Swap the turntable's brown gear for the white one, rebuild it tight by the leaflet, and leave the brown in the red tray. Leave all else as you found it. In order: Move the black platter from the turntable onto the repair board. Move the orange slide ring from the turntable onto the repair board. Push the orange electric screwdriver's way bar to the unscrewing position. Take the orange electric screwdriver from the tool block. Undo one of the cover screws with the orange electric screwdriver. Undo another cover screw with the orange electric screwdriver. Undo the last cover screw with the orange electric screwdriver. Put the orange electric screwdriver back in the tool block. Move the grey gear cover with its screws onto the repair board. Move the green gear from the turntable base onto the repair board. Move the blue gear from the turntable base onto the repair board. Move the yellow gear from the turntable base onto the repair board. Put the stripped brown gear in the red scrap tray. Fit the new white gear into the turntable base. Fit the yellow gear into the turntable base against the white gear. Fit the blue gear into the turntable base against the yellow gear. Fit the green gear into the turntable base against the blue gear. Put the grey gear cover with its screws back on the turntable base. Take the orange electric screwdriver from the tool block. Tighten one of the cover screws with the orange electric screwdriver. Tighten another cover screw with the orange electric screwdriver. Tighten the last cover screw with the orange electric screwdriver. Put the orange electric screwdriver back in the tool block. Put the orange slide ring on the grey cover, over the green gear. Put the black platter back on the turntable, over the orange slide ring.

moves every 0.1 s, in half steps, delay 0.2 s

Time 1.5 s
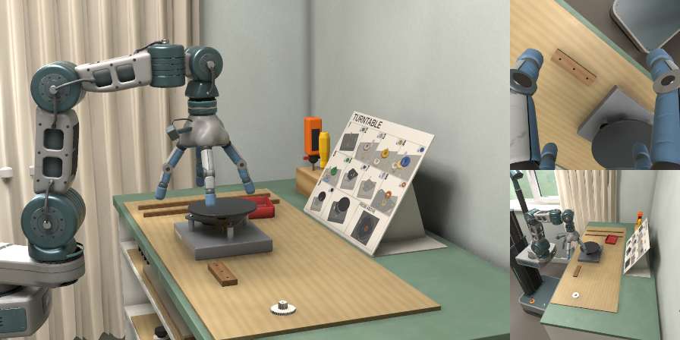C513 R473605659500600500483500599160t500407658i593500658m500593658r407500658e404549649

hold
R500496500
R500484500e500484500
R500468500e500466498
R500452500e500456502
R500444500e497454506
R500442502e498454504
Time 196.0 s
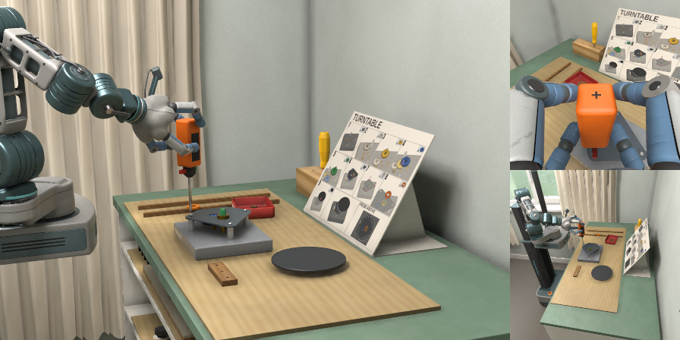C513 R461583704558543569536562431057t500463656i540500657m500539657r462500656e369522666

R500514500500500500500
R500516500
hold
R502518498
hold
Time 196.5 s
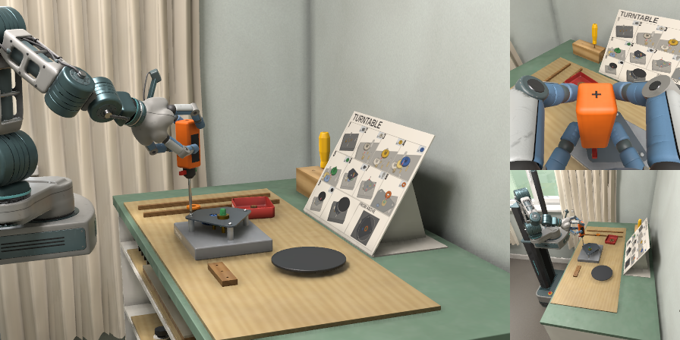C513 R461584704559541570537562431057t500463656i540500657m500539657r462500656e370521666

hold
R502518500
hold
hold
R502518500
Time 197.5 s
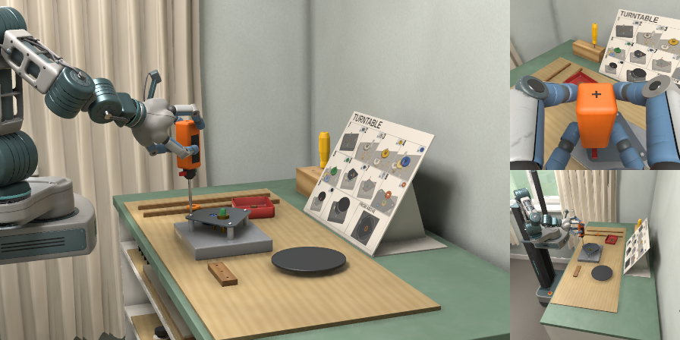C513 R461584704559541570537562431057t500463656i540500657m500539657r462500656e370522666

R502518500
hold
R502518500
hold
R502518500
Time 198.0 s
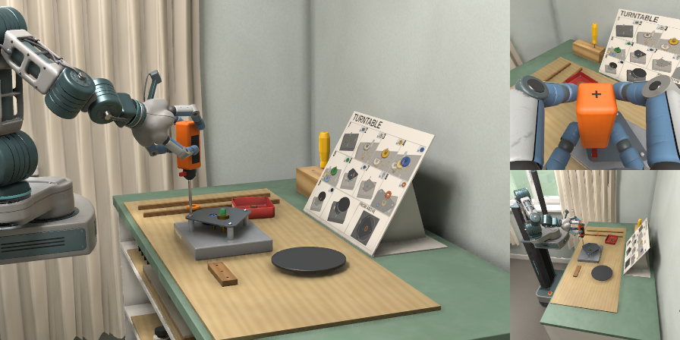C513 R461584704559541570537562431057t500463656i540500657m500539657r462500656e370522666

hold
R502518500
hold
hold
hold
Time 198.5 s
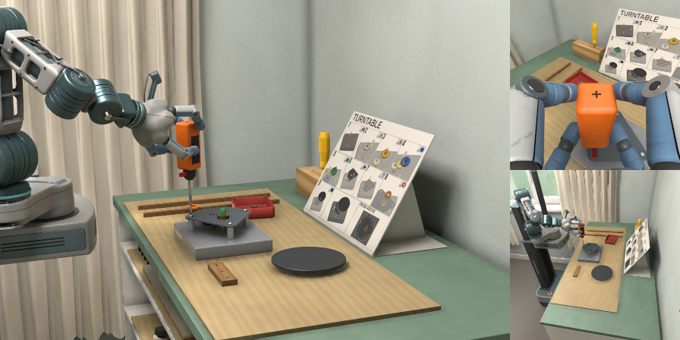C513 R461585704559541570537562431057t500463656i540500657m500539657r462500656e370522666

hold
hold
hold
hold
hold
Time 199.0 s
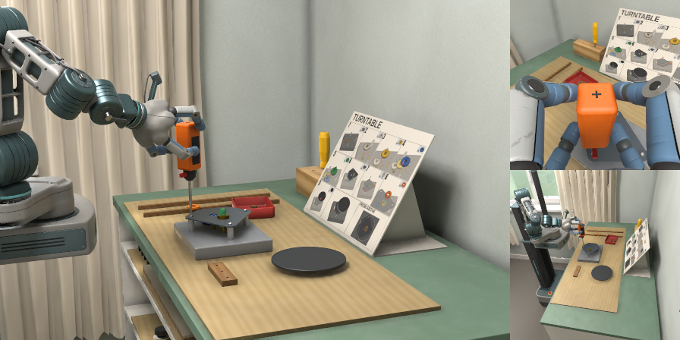C513 R461585704558541570538562432057t500463656i540500657m500539657r462500656e371522665

hold
hold
hold
hold
hold
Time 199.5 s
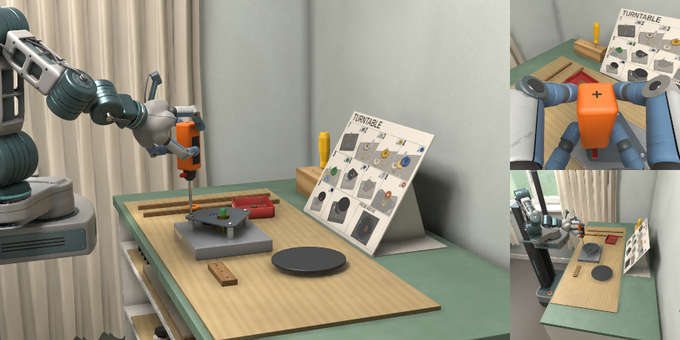C513 R461585704558541570539562432057t500463656i540500657m500539657r463500656e371522665

hold
R502510498500500504500
R502504498500496504500
R502500498500494502500
R500496498500494500500
R500488500500496500500
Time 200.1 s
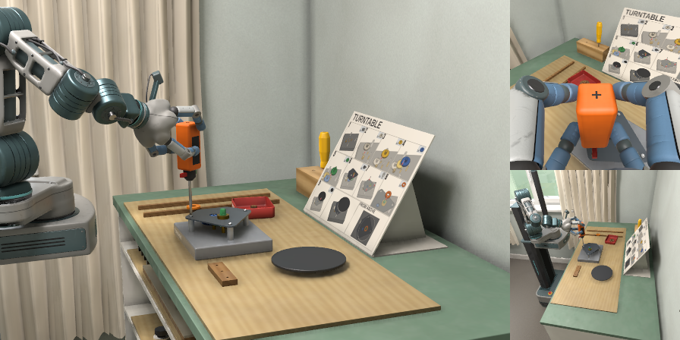C513 R461585704555542572541562433057t500463656i540500657m500539657r462500656e373522664

R502480500500496500500
R502472502
R505466509
R513468530500504500500
R524478553500508500500
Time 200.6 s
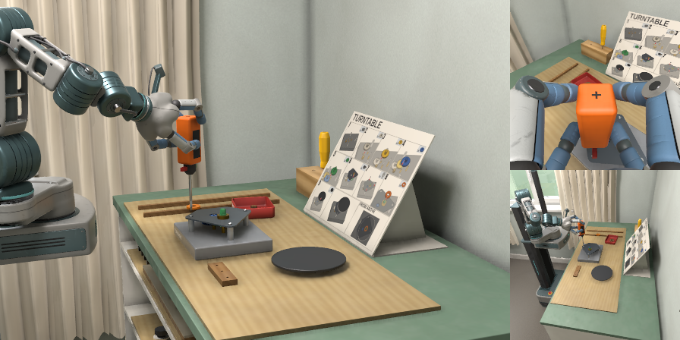C513 R462579704552542574542563434057t500463656i540500657m500539657r462500656e373522665

R538488575500512500500
R546494590500514500500
R549498598500516500500
R549498598500518498500e527498491
R549498598500518498500e545496497
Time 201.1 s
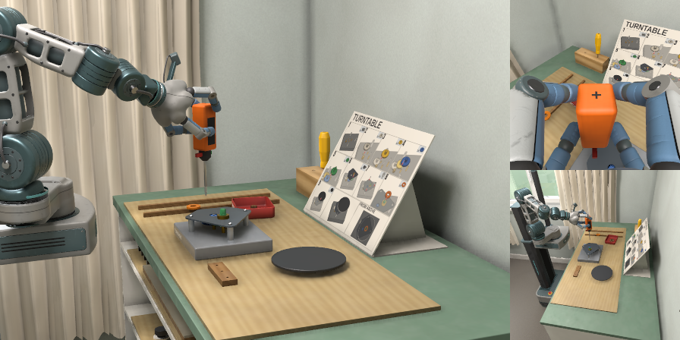C513 R472576724559543568535563430057t500463656i540500657m500539657r462500656e372522666

R547498598500518498500
R551498600500518498500
R551498600500518498500
R547498600500518498500
R549498600500518498500
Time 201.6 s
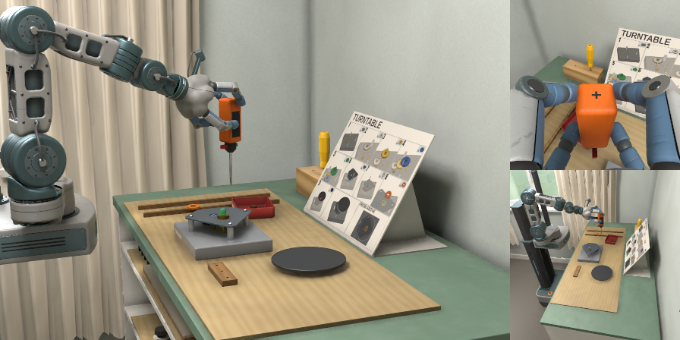C513 R487576750569543558524563426057t500463656i540500657m500539657r462500656e389522670

R551500600500518498500
R551500600500518498500
R549500600500518500500
R549498600500518498500
R551498600500518498500
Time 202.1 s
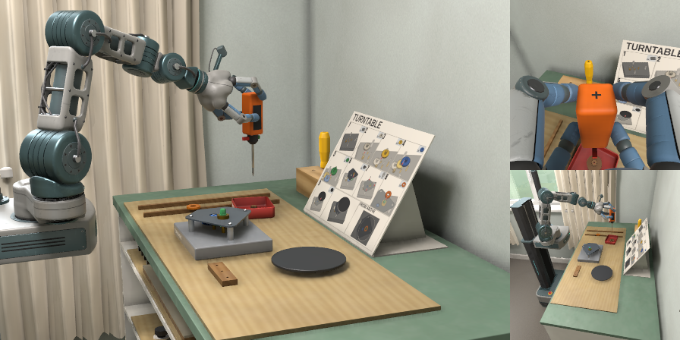C513 R501576776577543547512562423057t500463656i540500657m500539657r462500656e409526692

R551500600500518498500
R551500598500518498500
R551500598500518498500
R553500599500518498500
R556502597500516498500
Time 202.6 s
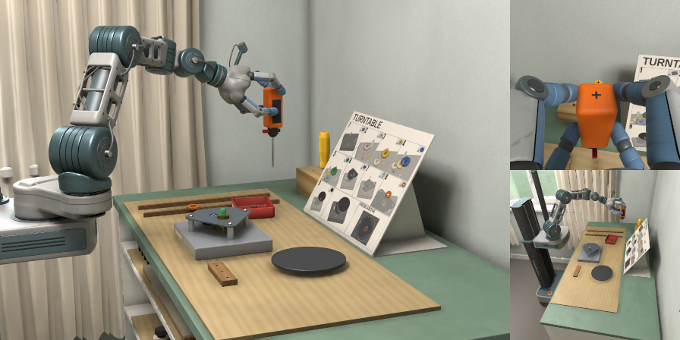C513 R513576799583543535501562422057t500463656i540500657m500539657r462500656e422534716

R560504595500514498500
R565504588500512498500
R570508574
R570512554
R561518531
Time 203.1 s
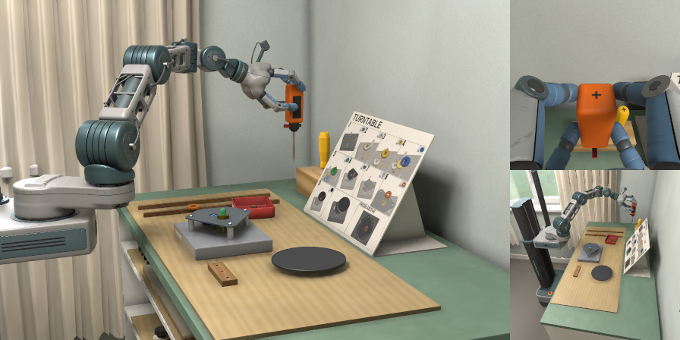C513 R531578825587544524491562422057t500463656i540500657m500539657r462500656e437549753

R546522517
R527524507
R512522501m499469487
R504512496m499469487r530500487
R500502498m499469487
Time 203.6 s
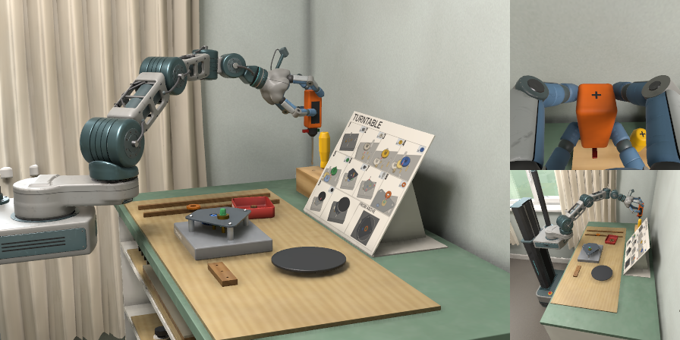C513 R542584830587543524491562422057t500463656i540500657m500539657r462500656e444556760

Rm499469487
Rm499469487
Rm499469487
Rm498469487
Rm498469487
R500498498m498469487
Rm498469487
Rm498469487
Rm498469487
Rm498469487
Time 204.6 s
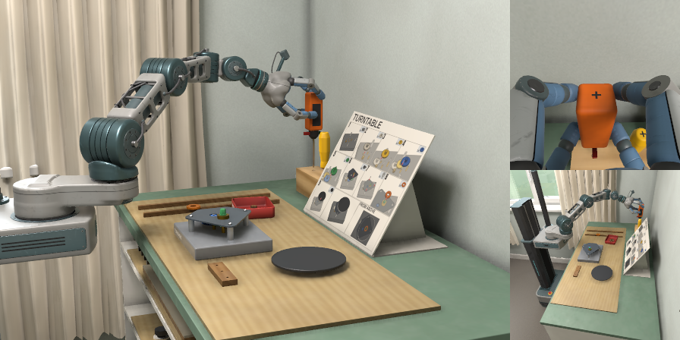C513 R542584830587543524491562422057t500463656i540500657m500539657r462500656e444556760

Rm498469487
R498500498m498469487
R498504500m498469487
R498512500m498469487
R498520500m498469487
R498528498m498469487
R500534498m498469487
R500540500m498469487e502524498
